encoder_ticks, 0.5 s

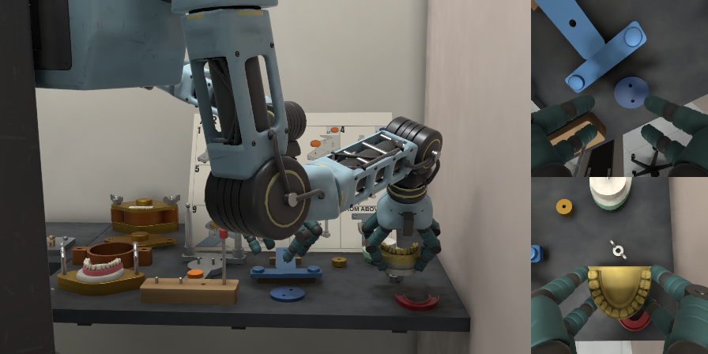R joints 1 3 4 99 21 -79 50, 490 -215 66, 37 27 -89, 60 -80 0, 64, tips 19 -40 131, 19 41 131, -19 29 131, -19 -29 131. L joints 64 3 -104 81 -114 73 -2, 367 -60 64, -1 1 -100, 6 -100 -1, 47, tips 18 32 115, 19 -32 115, -19 -32 115, -19 32 115. Torso joints 873. Base. Camera -428 -743 398, 73 65 -19, 66 -75 -1
2058,2087,2092,3172,2283,1150,2614,64,19,-40,131,19,41,131,-19,29,131,-19,-29,131,2781,2080,868,2969,754,2879,2026,47,18,32,115,19,-32,115,-19,-32,115,-19,32,115,873,0,0,2048

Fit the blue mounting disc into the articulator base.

2059,2087,2093,3172,2284,1150,2614,49,19,-27,129,19,20,128,-19,12,126,-19,-12,126,2717,2008,855,2839,715,2837,2118,47,18,32,115,19,-32,115,-19,-32,115,-19,32,115,873,0,0,2048
